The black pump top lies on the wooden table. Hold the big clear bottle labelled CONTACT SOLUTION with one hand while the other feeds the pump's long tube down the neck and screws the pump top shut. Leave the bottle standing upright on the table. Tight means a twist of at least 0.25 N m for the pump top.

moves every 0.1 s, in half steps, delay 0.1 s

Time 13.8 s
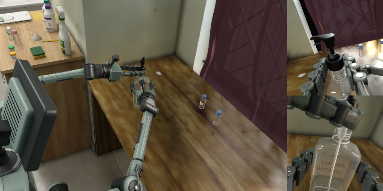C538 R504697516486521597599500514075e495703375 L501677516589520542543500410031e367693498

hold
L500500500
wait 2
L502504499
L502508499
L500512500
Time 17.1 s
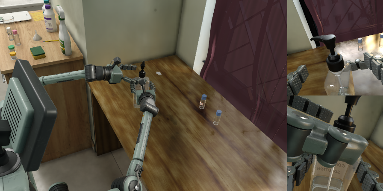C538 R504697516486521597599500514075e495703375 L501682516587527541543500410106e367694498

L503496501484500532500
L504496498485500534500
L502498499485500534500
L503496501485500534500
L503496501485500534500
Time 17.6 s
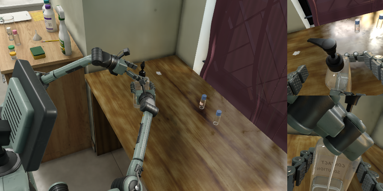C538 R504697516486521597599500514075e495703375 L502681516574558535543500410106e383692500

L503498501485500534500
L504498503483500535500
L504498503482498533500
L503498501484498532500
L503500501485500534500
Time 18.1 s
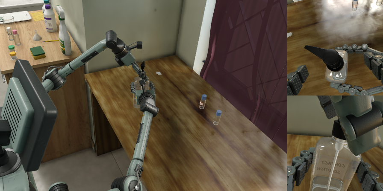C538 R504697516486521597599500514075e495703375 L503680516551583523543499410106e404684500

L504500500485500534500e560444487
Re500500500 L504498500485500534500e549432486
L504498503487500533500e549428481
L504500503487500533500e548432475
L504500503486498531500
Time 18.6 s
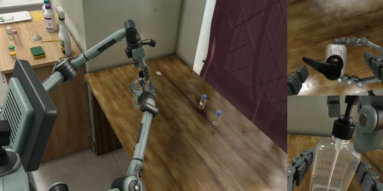C538 R504697516486521597599500514075e495703375 L504680516524597511542500409106e420668495

L503500501487498528500e557444462
L503502501491500522500
L501498502494494512500e523466478
L501500502498462505500e502470490
L499500503501430502500
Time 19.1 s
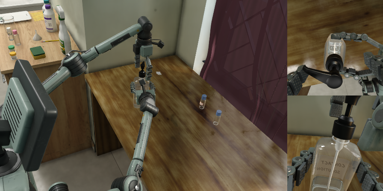C538 R504697516486521597599500514075e495703375 L504680517500600500548500412106e433654486

L500500500500416500500
L500500500499414498500
L500500500500414500500
L501500502500414500500e493490499
L500500500500414500500
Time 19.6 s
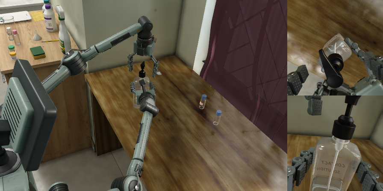C538 R504697516486521597599500514075e495703375 L504680517500600500597500474106e433652486

L498500501500420500500
L500502500500452500500
L500500500500484500500
L500500500
hold
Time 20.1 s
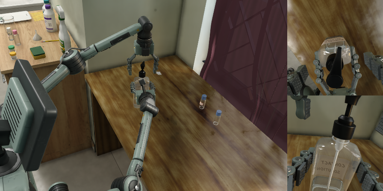C538 R504697516486521597599500514075e495703375 L504680517500600500598500521106e432651486

hold
L500500500500494500500
L497500499500486500460
L497500499500490500460
L500500500500498500460
L500500500500500500500
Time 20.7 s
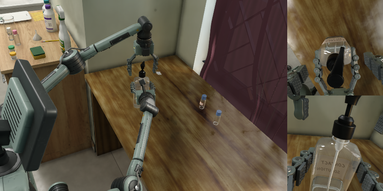C538 R504697516486521597599500514075e495703375 L504680517500600500596500527106e431651486

L500500500500500500460
L500500500500500500460
L500500500500500500460
L500500500500500500460
hold
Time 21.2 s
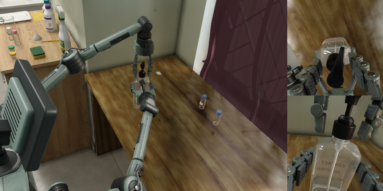C538 R504697516486521597599500514075e495703375 L504680517500600500596500527048e431651486

hold
L500500500500502500500
L500500500500516500500
L500502500500534500500
L500502500500562500500
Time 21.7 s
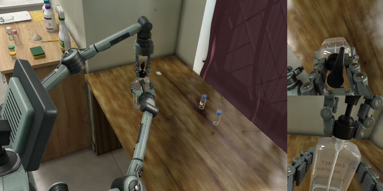C538 R504697516486521597599500514075e495703375 L504680517500600500598500522031e431651486

L500502500500588500500
L500502500500598500500
L500502500500600500500
L500502500500602500500
L500502500500602500500
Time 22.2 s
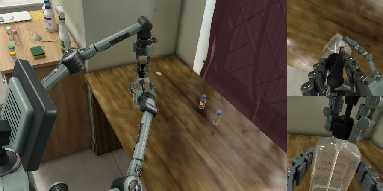C538 R504697516487521597599500514075e495703375 L504680517500600500584500446031e431651486

L500502500500600500500
L500500500500600500500
L500500500500600500500
L500500500500602500500
L500500500500602500500
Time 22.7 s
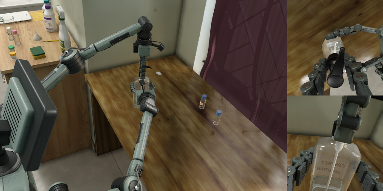C538 R504697516486521597599500514075e495703375 L504680517500600500503500400031e431651486

L500500500500600500500
L500500500500600500500
L500500500500600500500
L500500500500602500500
L500500500500602500500
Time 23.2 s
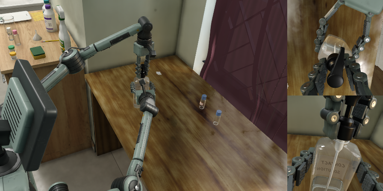C538 R504697516486521597599500514075e495703375 L504680517500600500419500441031e431650486

L500500500500600500500
L500498500500600500500
L500498500500602500500
L500498500500602500500
L500498500500600500500
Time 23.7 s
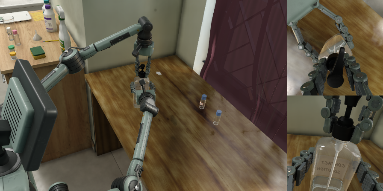C538 R504697516487521597599500514075e495703375 L504680517499600500406499534031e431650486

L500498500500594500500
L500498500500558500500
L500498500500520500500
hold
hold
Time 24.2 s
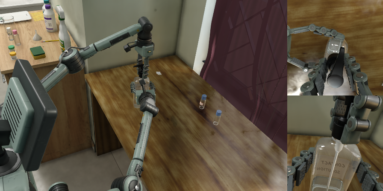C538 R504697516487521597599500514075e495703375 L504681517500600500445500584031e431650486

hold
hold
L500496500
hold
hold
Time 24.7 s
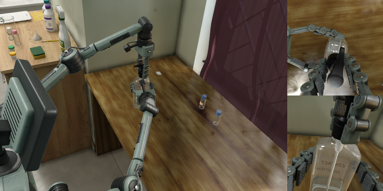C538 R504697516486521597599500514075e495703375 L504681517499600500445500584031e431650486

L499496498499500498540
L499496498499500498540
L500496500500500500540
L500496500500500500540
L500500500500500500540
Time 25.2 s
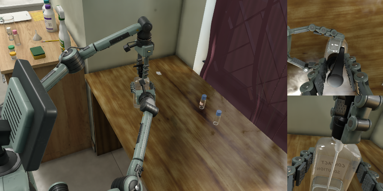C538 R504697516486521597599500514075e495703375 L504680517500600500445500584036e431650486

L500502500500500500540
L500502500500500500540
L500502500500500500535
hold
L500500500
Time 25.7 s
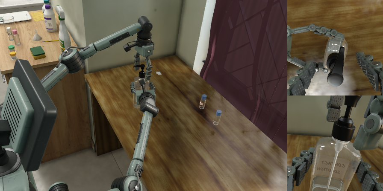C538 R504697516486521597599500514075e495703375 L504680517500600500445500584089e431650486

hold
hold
L500500500500476500500
L500500500500432500500
L500500500498404501500
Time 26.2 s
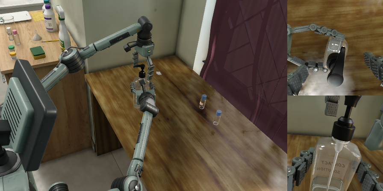C538 R504697516486521597599500514075e495703375 L504680517500600500439500579106e431650486

L500500500498396501500
L500500500500396500500
L500500500502396499500
L498500501500396500500
L500500500499396498500
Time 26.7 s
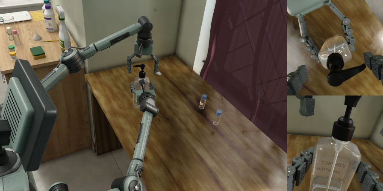C538 R504697516486521597599500514075e495703375 L504680517500600500400500494106e431650486

L500500500500396500500
L500500500500396500500
L500500500500396500500
L500500500499394498500
L500500500499396498500
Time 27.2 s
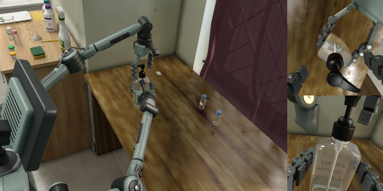C538 R504697516486521597599500514075e495703375 L504680517500600500443500418106e431650486

L500500500500396500500
L500500500500396500500
L500500500500396500500
L500500500500396500500
L500500500500396500500
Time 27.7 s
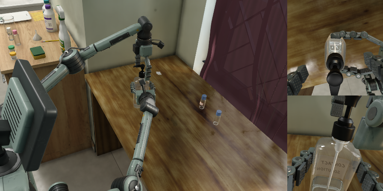C538 R504697516486521597599500514075e495703375 L504680517500600500548500413106e431651486

L500500500500396500500
L500500500499396498500
L500500500499396498500
L500500500498396501500
L500500500498394501500
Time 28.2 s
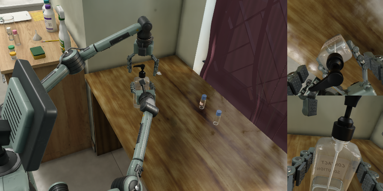C538 R504697516486521597599500514075e495703375 L504680517500600500599500484106e431651487

L500500500500396500500
L498500501500396500500
L500502500500396500500
L500502500500396500500
L500500500500396500500
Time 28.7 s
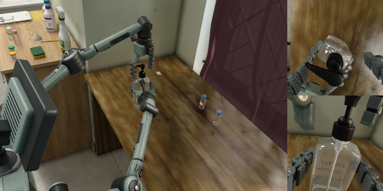C538 R504697516486521597599500514075e495703375 L504680517500600500566500576106e432652486

L500500500498412501500
L499502498498440501500
L500502500500466500500
L500500500
L500500500500498500500
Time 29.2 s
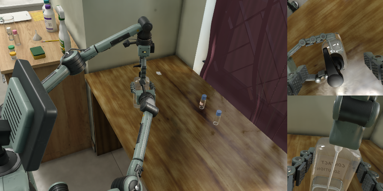C538 R504697516486521597599500514075e495703375 L504680517500600500493500600106e432652486

hold
L500500500500500500460
L500500500500500500460
L500498500500500500460
hold
L500500500
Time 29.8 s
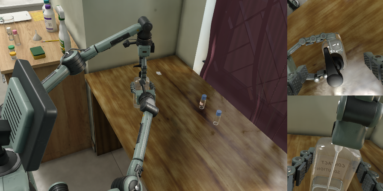C538 R504697516486521597599500514075e495703375 L504680517500600500490500600106e432652486

L500502500500500500460
L500500500500500500460
L500500500500500500460
L500500500500500500460
L500500500500500500471
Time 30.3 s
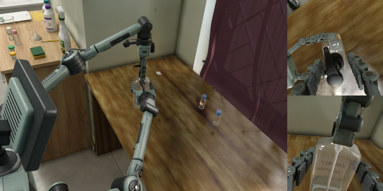C538 R504697516486521597599500514075e495703375 L504680517500600500490500600043e432652486

hold
hold
L500500500500510500500
L500502500500524500500
L500502500500548500500
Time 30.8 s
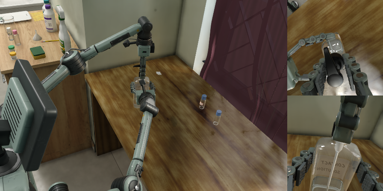C538 R504697516486521597599500514075e495703375 L504680517500600500496500600031e432652486

L500502500500580500500
L500502500500602500500
L500502500500608500500
L500502500500608500500
L500502500500606500500
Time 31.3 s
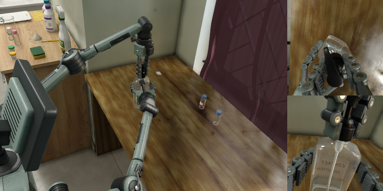C538 R504697516487521597599500514075e495703375 L504680517500600500572500569031e432652486

L500502500500606500500
L500502500500608500500
L500502500500608500500
L500500500500608500500
L500500500500608500500
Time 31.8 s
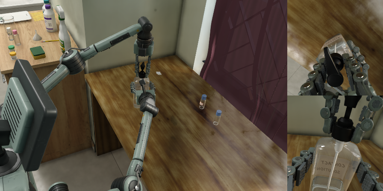C538 R504697516487521597599500514075e495703375 L504680517500600500597500474031e431651486

L500500500500608500500
L500500500500608500500
L500500500500606500500
L500500500500606500500
L500500500500608500500
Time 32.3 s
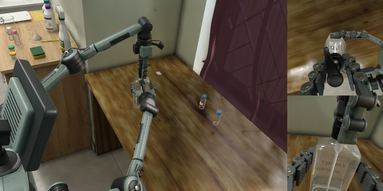C538 R504697516486521597599500514075e495703375 L504681517500600500528500404031e431651486

L500500500500608500500
L500500500500608500500
L500500500500608500500
L500498500500608500500
L500498500500606500500
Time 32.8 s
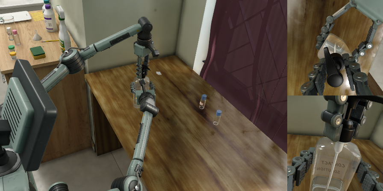C538 R504697516486521597599500514075e495703375 L504681517500600500431500427031e431651486

L500498500500606500500
L500498500500608500500
L500498500500608500500
L499498498500594500500
L499498498500570500500
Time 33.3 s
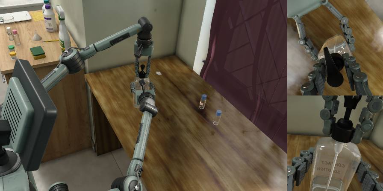C538 R504697516488521597599500513075e495703375 L504681517500600500402500519032e431650486

L498498501500542500500
L500498500500520500500
hold
hold
hold
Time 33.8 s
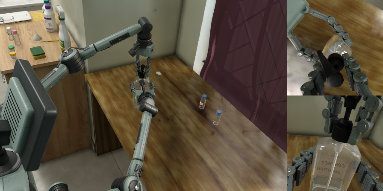C538 R504697516488521597599500513075e495703375 L504681517500600500410500543031e431650487

R497500499500498500540 L500498500500502500531
R497500499500498500540
R497500499500496500540
R499498498500498500539
hold
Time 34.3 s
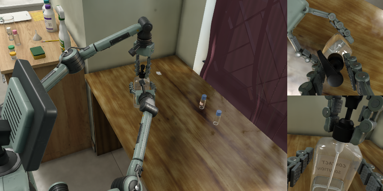C538 R504697516487521597599500514085e495703375 L504681517500600500410500544036e431650486

R500500500
hold
hold
R502498495 L500494500
R503496483 L500484500
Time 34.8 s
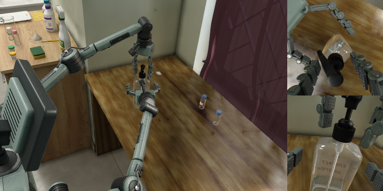C538 R504697516487521597599500514116e495703375 L504680517500600500410500544062e431650486

R507492463 L499464498
R509488440 L499444498
R510484427 L500426500501500497500
R510484422 L500420500505502496500
R508486437 L497424499511502490500
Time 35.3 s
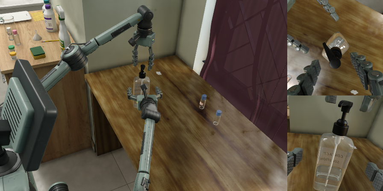C538 R506694501487521597599500513116e502707364 L504666517501600500410501544062e435643481

R506490457 L496436495517500481500
R500494478 L488452494520498477500e418494550
R500500491 L483468488520500477500e410496549
L485482483516500482500e427504537
L488494488509500487500e451506523
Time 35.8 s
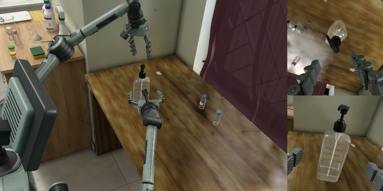C538 R507692493487521597599500513116e506709354 L501652514519597518411509545062e421637487

L493500494
R500498500 L496500497499500498500
hold
hold
hold
hold
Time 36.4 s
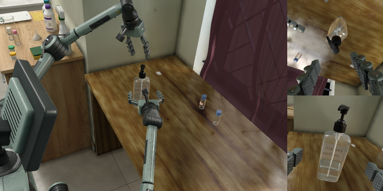C538 R507692493487521597599500514116e506709354 L500652513523595520412512545062e414638490

hold
L500502500
hold
hold
hold
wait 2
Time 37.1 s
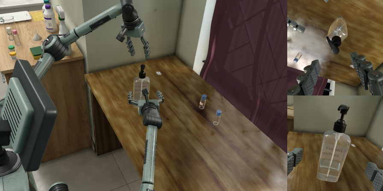C538 R507692493487521597599500514116e507709354 L500652513523595520412512545062e414638490

hold
hold
hold
hold
hold
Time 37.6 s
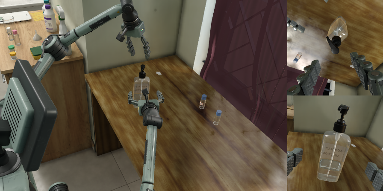C538 R507692493487521597599500514116e507709354 L500652513523595520412512545062e414638490

done
